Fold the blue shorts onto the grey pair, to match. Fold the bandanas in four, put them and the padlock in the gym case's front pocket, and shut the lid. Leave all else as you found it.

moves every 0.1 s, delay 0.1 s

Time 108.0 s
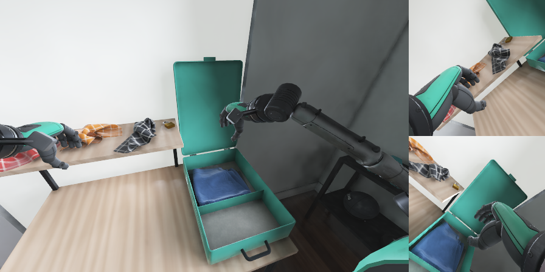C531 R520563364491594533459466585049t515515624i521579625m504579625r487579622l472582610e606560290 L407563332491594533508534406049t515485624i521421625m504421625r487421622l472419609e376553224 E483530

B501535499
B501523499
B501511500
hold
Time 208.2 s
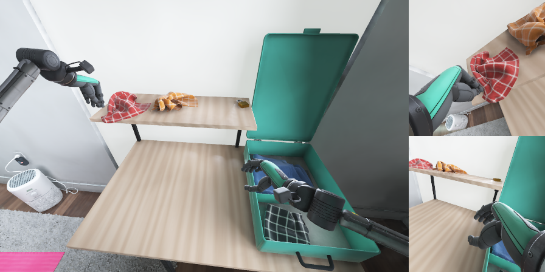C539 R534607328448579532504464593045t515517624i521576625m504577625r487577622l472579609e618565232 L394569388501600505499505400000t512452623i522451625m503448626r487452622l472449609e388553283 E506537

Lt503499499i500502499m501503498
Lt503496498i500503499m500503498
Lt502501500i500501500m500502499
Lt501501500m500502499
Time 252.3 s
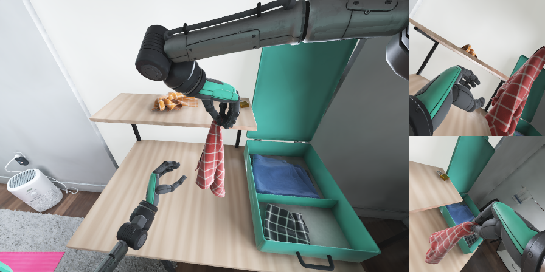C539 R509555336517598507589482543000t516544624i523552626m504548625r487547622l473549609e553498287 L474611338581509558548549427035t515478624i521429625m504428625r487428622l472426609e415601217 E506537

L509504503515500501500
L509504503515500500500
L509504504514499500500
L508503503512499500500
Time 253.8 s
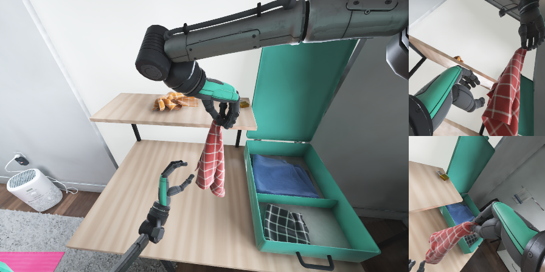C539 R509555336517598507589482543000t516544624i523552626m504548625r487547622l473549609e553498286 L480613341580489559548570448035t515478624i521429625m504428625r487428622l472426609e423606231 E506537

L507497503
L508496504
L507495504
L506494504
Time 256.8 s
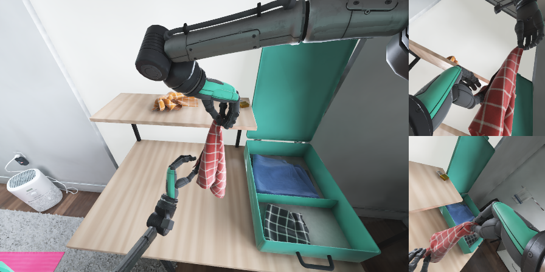C539 R509555336517598507589482543000t516544624i523552626m504548625r487547622l473549609e553498286 L487607344580489559548570448016t515468624i521437625m504438626r487438622l472436609e426607233 E506537

L502500499t500496500i500504500m500505500r500504500l500504500
Lt500500501i500501501m500504501
L502499499t499502502i500501501m500504501r500505500l500505500
Lt500498501i500504500m500505500r500506500l500505500
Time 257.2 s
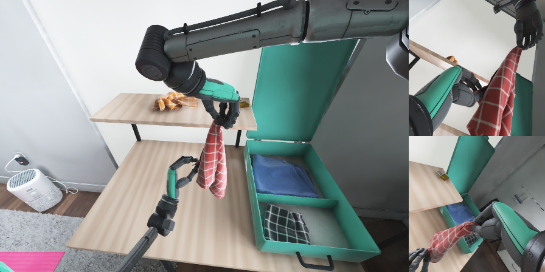C539 R509555336517598507589482543000t516544624i523552626m504548625r487547622l473549609e553498286 L488607343580489559548570448006t515463624i521441625m504443625r487442622l472440609e427607232 E506537

L502499499m500506499r500506500l500505500
L501500499t500495500i500505500m500506500r500506500l501506500
Lt500495500i500504500m500505500r500506500l501506500
Lt500494500i500505500m500505500
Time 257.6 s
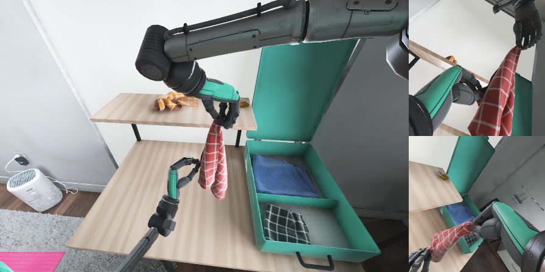C539 R509555336517598507589482543000t516544624i523552626m504548625r487547622l473549609e553498286 L488606343580489559548570448000t515461625i521444625m504449625r487449622l472446609e427607232 E506537

Lt500492499i500506499l500503500
Lt500497499i500507499
Lt500492497i500505498
Lt501480493i499510496m501508496
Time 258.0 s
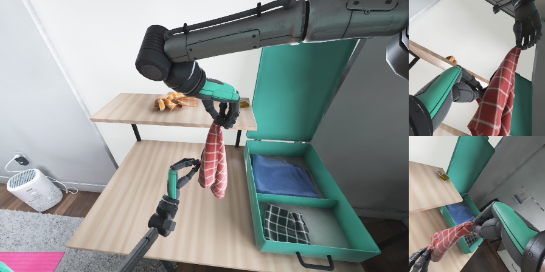C539 R509555336517598507589482543000t516544624i523552626m504548625r487547622l473549609e553498286 L488607343580489559548570448000t515462626i521447626m504449627r487453622l472451610e427607232 E506537

Lt503468487i498514494m501510494
Lt504464483i498517492m501512493
hold
hold
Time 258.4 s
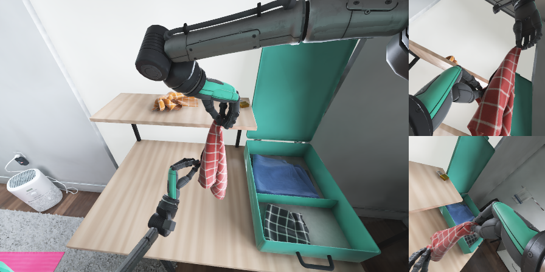C539 R509555336517598507589482543000t516544624i523552626m504548625r487547622l473549609e553498286 L488607343580489559548570448000t514460625i520447626m502450627r487453622l472451609e427607232 E506537

hold
Lt504469485m503509495
hold
hold
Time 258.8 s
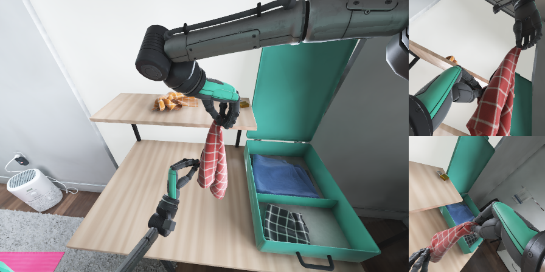C539 R509555336517598507589482543000t516544624i523552626m504548625r487547622l473549609e553498286 L488607343580489559548570448000t515457624i519445626m503452626r487453622l472451609e427607232 E506537

hold
hold
hold
hold
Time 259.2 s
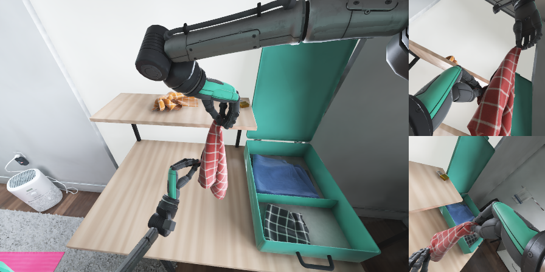C539 R509555336517598507589482543000t516544624i523552626m504548625r487547622l473549609e553498286 L488607343580489559548570448000t517456625i519445626m504451626r487453622l472451609e427607232 E506537

hold
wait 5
R501500500e499495497 L499499500499500501500
R502501499500498500500e500491495 L497498500497501503500
R502501499500496501500e503491495 L496497499495501504500
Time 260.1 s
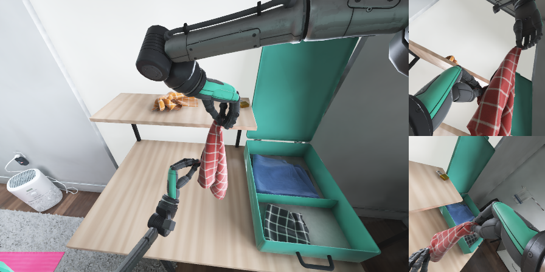C539 R509555336517598507588482543000t516544624i523552626m504548625r487547622l473549609e553498286 L488606343580491559547570447000t517456625i519445626m504451626r487453622l472451609e427607232 E506537

R502503498500495501500 L494496498493501505500
R503504498500493501500 L493495498491501506500
R504504498500492501500 L492495498490501508500
R504504498500492502500 L492494499490502508500
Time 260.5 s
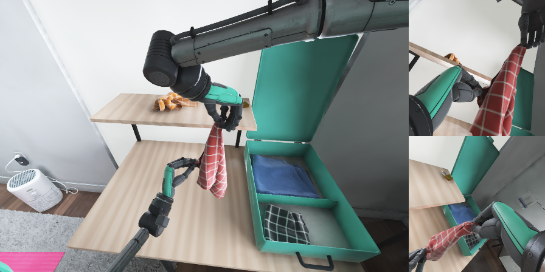C539 R510557336515599508584483551000t516544624i523552626m504548625r487547622l473549609e556496285 L486606343581504558541567438000t517455624i519445626m504451626r487453622l472451609e422606228 E506537

R504504498500492502500 L492494499490502508500
R503504498500492502500 L491495499489501508500
R504504498501492502500 L491495499489501508500
R504505498501492501500 L491494498489502508500
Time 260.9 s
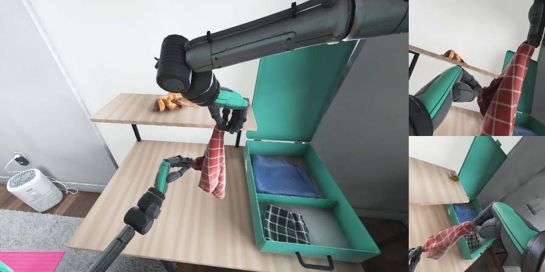C539 R511558335511599510579485560000t515544624i523552626m504548625r487547622l473549609e561495284 L482604342581522554532561427000t517455624i519444627m504451626r487453622l472451609e414603225 E506537

R504505498500492501500 L492494498489502508500
R504504498500492502500 L492495499489502509500
R503504498500492502500 L492495499489502509500
R504504498500492501500 L492495500490501508500
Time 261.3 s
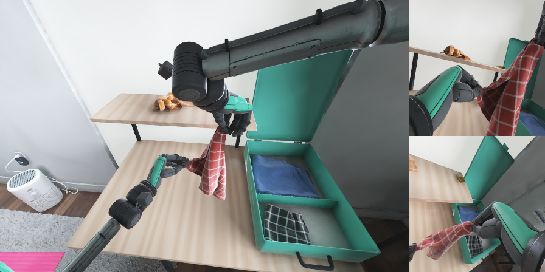C539 R513560334507599512571486569000t515544624i523552626m504549625r487547622l473549609e567496283 L478603341579540547523552418000t517455624i519444627m504452626r487453622l472451609e407599225 E506537

R504505498500491501500e513499495 L492495499489501508500
R504505498500491502500 L492495499489502508500
R504505497500492502500 L492495499489502509500
R503505497500492502500e516508499 L492495499490502509500e477483517
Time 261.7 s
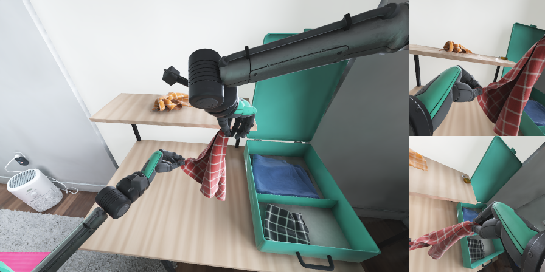C539 R514562333504599513562487577000t515544624i523552626m504549625r487547622l473549609e573496281 L475601340574555538515541410000t517454624i519444627m504452626r487453622l472451609e399595228 E506537

R503507497499492501500 L492494498491502510500
R502509496498492501500 L492495496492503510500
R501510494497492501500 L492495495492503511500
R501511493496491501500 L491495494493503511500
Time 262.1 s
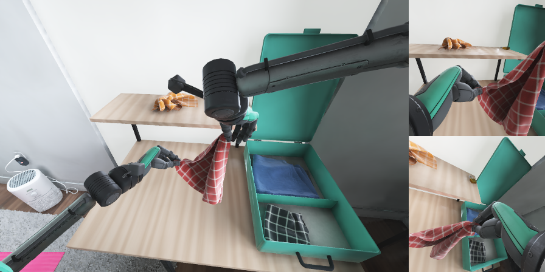C539 R515566332501599512553490584000t515544624i523552626m504549625r487547622l473549609e579498280 L471600339566570528507531405000t517454624i519443627m504453626r487453622l472451609e390588235 E506537

R501512493495491501500 L491494494494503512500
R501512493495492501500 L492494494494504512500
R501512493496492500500 L492495494493504512500
R501513493496492500500 L492495494493503512500
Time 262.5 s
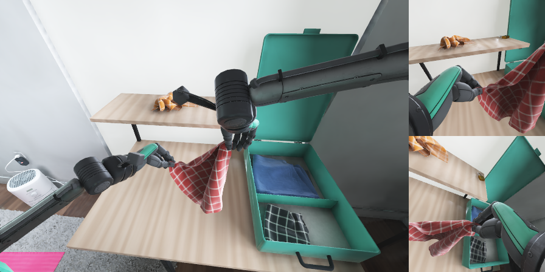C539 R515571329498600505543496590000t514545624i523551626m504550625r487547622l473549609e583501280 L467598336555582518499522402000t517454624i519443627m504453625r487453622l472451609e383580241 E506537

R501513493496491501500 L492495493494503512500
R501512493496491501500 L493495493494504512500
R501512493496492501500 L493495493494504512500
R500512493495492501500 L492494494494504512500
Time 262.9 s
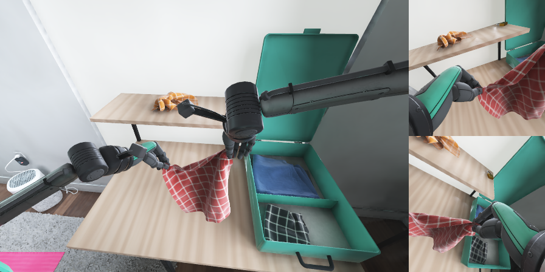C539 R515576326497600499531501595000t514545624i523551626m504550626r487547622l473549609e587504279 L463596333540591508491512401000t517453624i519443627m505454625r487453622l472451609e379572248 E506537

R501513493495492501500 L492495494493503512500
R501512493496491500500 L492495494493503512500
R501512493496491500500e505504498 L493495494494504512500
R500512493496492501500e505504498 L493495494494504512500t501474486
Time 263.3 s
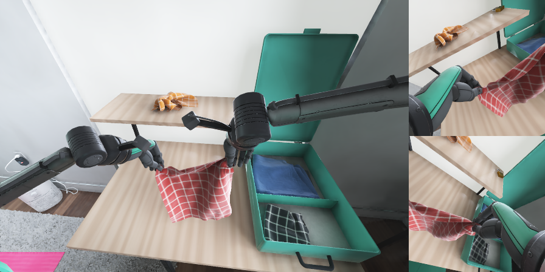C539 R516582323497600493519508598000t514545624i523551626m504550626r487547622l473549609e591508279 L459594330524597497486501401000t517453624i519443627m505455625r487453622l472451609e378568254 E506537

R500513493495492501500 L493495493493503512500
R500513493495492501500 L493496493493503511500
R501512491495493501500 L492497492493504511500
R501511489494494501500 L492497490492503510500
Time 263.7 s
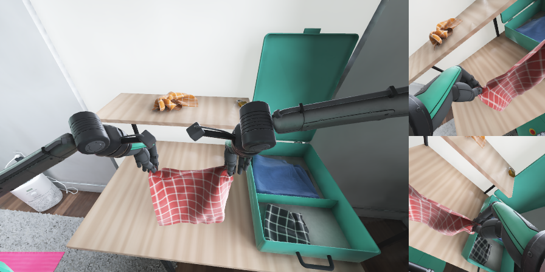C539 R516587319497599486508514599000t514545624i523551626m504550626r487547622l473549609e593510278 L456592326508599488482489402000t517452624i519443627m505455624r487453622l472451609e380567261 E506537

R501510485492495501500 L493498486491503507500
R501508483491496501500 L494500484491502505500
R501505483492498501500 L494500484492502503500
R501504486493499501500 L495500487493501502500
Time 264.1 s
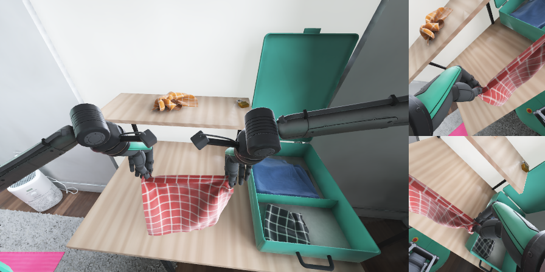C539 R516591313497597475501525597000t514545624i523551626m504551626r487547622l473549609e595513277 L453592320498597475480475405000t518452623i519442627m505455624r487453622l472451609e381566264 E506537

R501502491 L497501491495501501500
R501501496498500500500 L498501495
L499501499499500500500i500523491
L499500500
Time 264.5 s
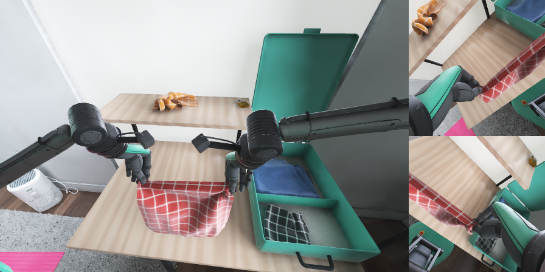C539 R516592309496595470500530595000t514545624i523551626m504551626r487547622l473549609e596514277 L452592316496595470479470407000t518452623i519442627m505455624r487453622l472451609e380565263 E506537

R501500500
Lt499475487
hold
hold
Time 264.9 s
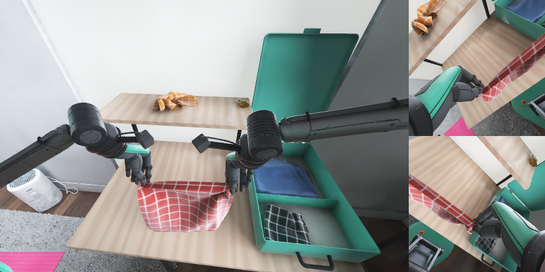C539 R516592309497595470500530595000t514545624i523551626m504551626r487547622l473549609e596514277 L451592316496595470479470407000t520452623i527444627m505459622r487453622l472451609e380565263 E506537

hold
Li493520491
hold
L500500500i495522491
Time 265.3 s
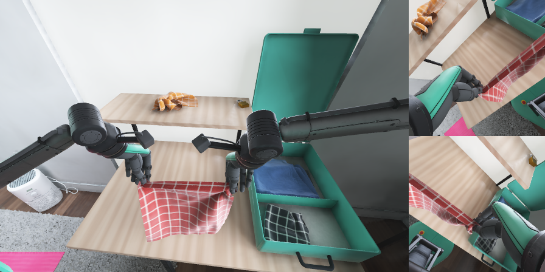C539 R516592309496595470500530595000t514545624i523551626m504551626r487547622l473549609e596514277 L452592316496595470479470407000t518451623i521442627m505459622r487453622l472451609e380565263 E506537

hold
hold
hold
hold
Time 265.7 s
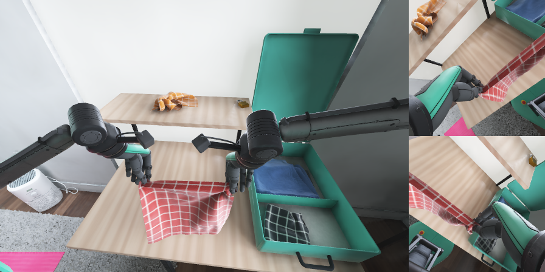C539 R516592309497595470500530595000t514545624i523551626m504551626r487547622l473549609e596514277 L452592317496595470479470407000t520450623i525442628m505459622r487453622l472451609e380565263 E506537

hold
hold
hold
hold
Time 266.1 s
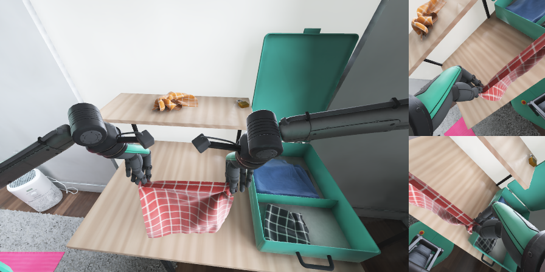C539 R516592309496595470500530595000t514545624i523551626m504551626r487547622l473549609e596514277 L451592317496595470479470407000t520450623i526442628m505459622r487453622l472451609e380565263 E506537

hold
hold
hold
hold
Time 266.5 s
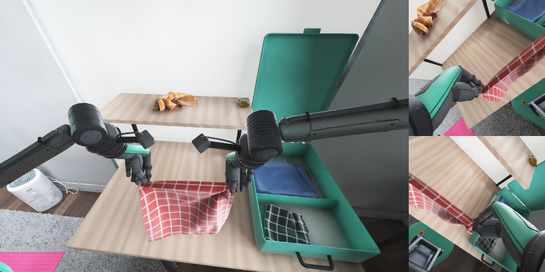C539 R516592309496595470500530595000t514545624i523551626m504551626r487547622l473549609e596514277 L451592317496595470479470407000t520450623i526442628m505459622r487453622l472451609e380565263 E506537

hold
hold
hold
hold
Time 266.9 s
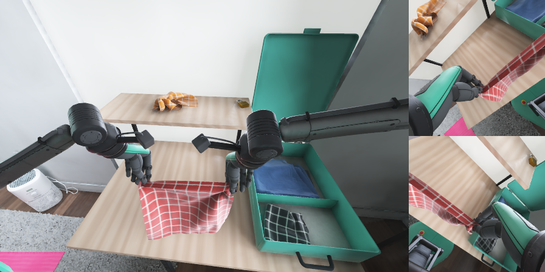C539 R516592309496595470500530595000t514545624i523551626m504551626r487547622l473549609e596514277 L452592317496595470479470407000t520450623i526442628m505459622r487453622l472451609e380565263 E506537

hold
hold
R500501500 L499501500
R499503500 L499504500
R498509501e494500504 L497509501
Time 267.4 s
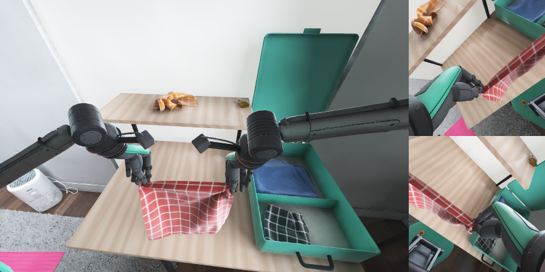C539 R516592309497595470500530595000t514545624i523551626m504551626r487547622l473549609e596514277 L451592317496595470479470407000t520450623i526442628m505459622r487453622l472451609e380565263 E506537

R497515502 L496515503
R495521506 L495522506
R495526509 L495527509
R497528514 L497528515
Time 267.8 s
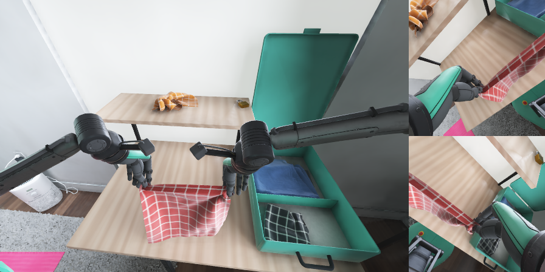C539 R514599311497595469500531595000t514545624i523551626m504551626r487547622l473549609e594515280 L450600318496595469479469407000t520450623i526442628m505459622r487453622l472451609e380565261 E506537

R499527519501500500500 L499527520502500500500
R501526524502500500500 L501525524
R502525526503500500500e492512508 L502525525502500500500
R503525527e491512508 L503524526503500500500
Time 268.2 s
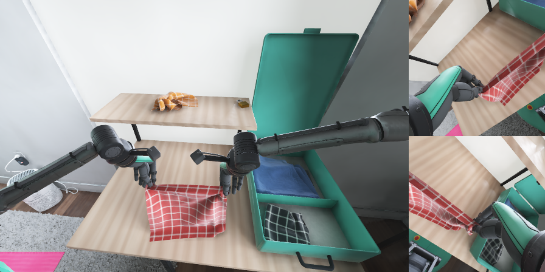C539 R514611319497596471500529596000t514545624i523551626m504551626r487547622l473549609e590522284 L449611327496595470479470407000t520450623i526442628m505459622r487453622l472451609e382570261 E506537

R503524528503500500500e490513508 L503524527e506508504
R502524527e490515508 L502524527503500500500e514513509
R502524527503500500500e489515507 L502523528503499500500e516516509
R502525527 L503525527e516516510
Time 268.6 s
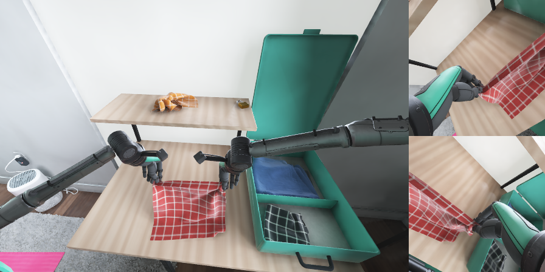C539 R515621331497596473500527596000t514545624i523551626m504551626r487547622l473549609e586528288 L450622338497596473479473406000t520450623i526443628m505459622r487453622l472451609e388575265 E506537

R502524528503500500500 L503524528503500499500
R503524528 L503524528
R502524527503500500500 L503523527503500500500
R502524527503500500500 L503523527504500500500
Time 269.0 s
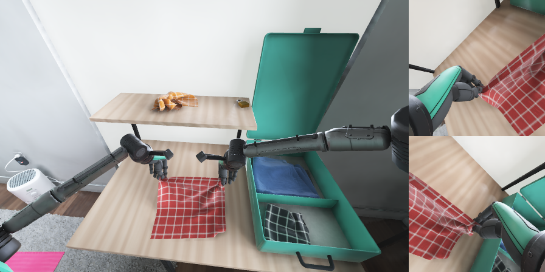C539 R516631342498597475501525597000t514545624i523551626m504551626r487547622l473549609e581534290 L451631350498597475479475405000t520450623i526443628m505459622r487453622l472451609e395581270 E506537

R503524527504500500500e484517505 L503523528504500500500
R502522528505500500500 L503522528505500500500
R502521529506500500500 L503520529506500499500
R502520529507500500500 L503520529507500499500
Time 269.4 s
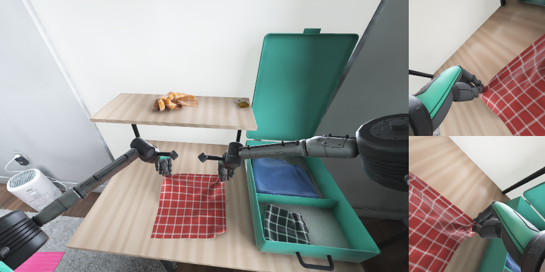C539 R518641354498598480500520598000t514545624i523551626m504551626r487547622l473549609e574542293 L453642361498598481479481404000t520450623i526443627m505459622r487453622l472451609e403584275 E506537

R502518530509500500500e488527499 L503518530509500499500
R502517531509500499500e488533496 L504517531510499499500
R503519530509501499500e485531495 L504517531510499499500
R503518529509501499500 L504516530509500499500
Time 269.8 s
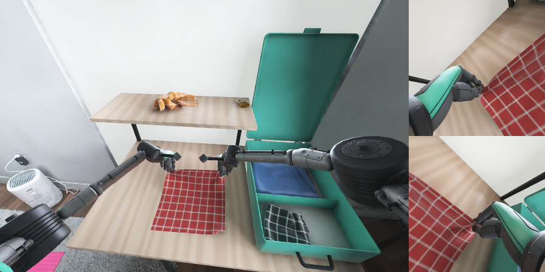C539 R519649366499600491501509600000t514545624i523551626m504551626r487547622l473549609e568553292 L454650374499600492479492403000t519450623i526443627m505459622r487453622l472451609e411586279 E506537

R503516528509500500500 L503516528509500499500
R502513524508500500500 L502512524508500499500
R501510518507500500500 L502510518506500499500
R501506512 L501505512504500500500
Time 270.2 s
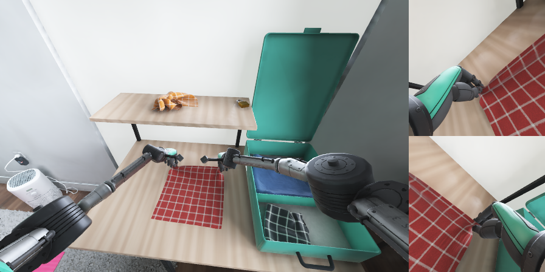C539 R520656377500600502501498600000t514545624i523551626m504551626r487547622l473549609e560562291 L455656385500600502478502402000t519450623i526443627m505459622r487453622l472451609e420587283 E506537

R501503507 L501503506
R500501503501500500500 L500500502502499500500
hold
R500499500501500500500
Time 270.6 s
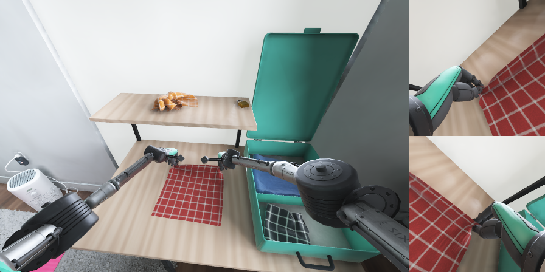C539 R521657380500600504501496600000t514545624i523551626m504551626r487547622l473549609e555565290 L455657387500600505479505402000t519450623i526443627m505459622r487453622l472451609e423586285 E506537

hold
hold
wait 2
R500499499 L500498500
R499497497501500500500 L500496498
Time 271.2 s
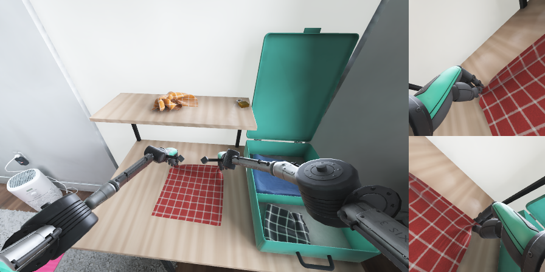C539 R521657380500600505501495600000t514545624i523551626m504551626r487547622l473549609e555565290 L455657387500600505479505402000t519450623i526443627m505459622r487453622l472451609e422586285 E506537

R499493494502500500500 L499492495502501499500
R499489489503501499500 L498488490503501499500
R498484483504500499500 L497484484504500499500
R497481477505500500500 L496481479505500499500
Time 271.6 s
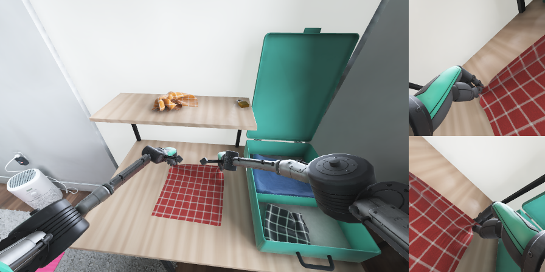C539 R520654377501600508501492600000t514545624i523551626m504551626r487547622l473549609e560562291 L455653385501600508478508403000t519450623i526443627m505459622r487453622l472451609e418587282 E506537

R496479474506500500500e532491496 L495479475505500499500
R495478472506500500500e529493494 L495478473505500499500
R495478471505500500500 L495479473505500499500
R495480471505500499500 L495481472505500499500
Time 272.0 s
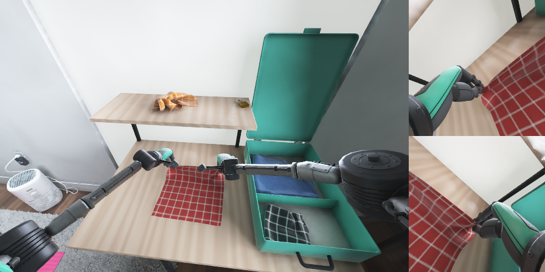C539 R518645367502599517501483599000t514545624i523551626m504551626r487547622l473549609e573558289 L453645375502599516479516404000t519450623i526443627m505459622r487453622l472451609e407589272 E506537

R495485470505500499500 L495484472505500499500
R495489470505500499500 L495488472505500499500
R496497469506500499500e510502495 L496497472506500499500e482497473
R496505469506500499500e505507495 L496505471507500499500e486499470
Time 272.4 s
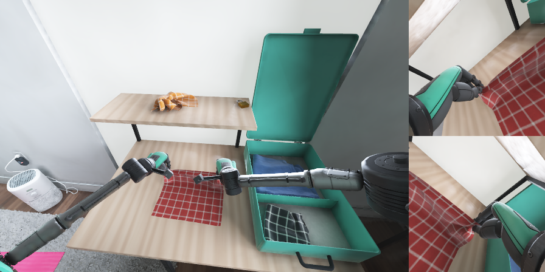C539 R516639355503597525501475597000t514545624i523551626m504550626r487547622l473549609e581557287 L451639364503597524479524405000t519450623i526443627m505459622r487453622l472451609e398589260 E506537

R495512469507500500500e502513494 L496511470507501499500e491503466
R495516469507500500500e499517494 L495515470507500499500e497507463
R495519469507500499500 L496518470507500499500
R495519469507500499500 L496519470507500499500
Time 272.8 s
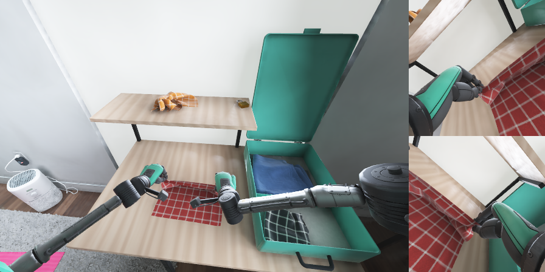C539 R514644342504594535501465594000t514545624i523550626m504550626r487547622l473549609e582561284 L449644352504594534479534408000t519450623i526443627m505459622r487453622l472451609e394590247 E506537

R495519470507500499500 L496519471507500499500
R496517472507500500500e492518494 L496517474507500499500
R497514477506500500500 L497514478506500499500i494522491
R497510483504500499500 L497511484504500499500
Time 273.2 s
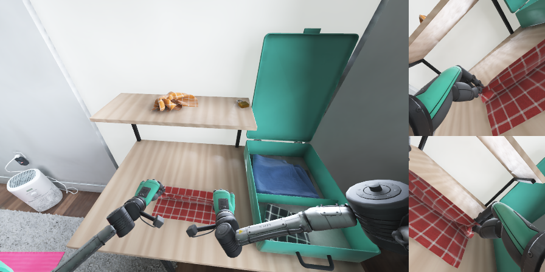C539 R512651330505590544500456590000t514545624i523550626m504550626r487547622l473549609e580570282 L447651341505590543479543412000t519450623i525443627m505459622r487453622l472451609e398594230 E506537

R499507490502500499500 L498507490503499500500
R500504495 L499503495i500524490
hold
hold
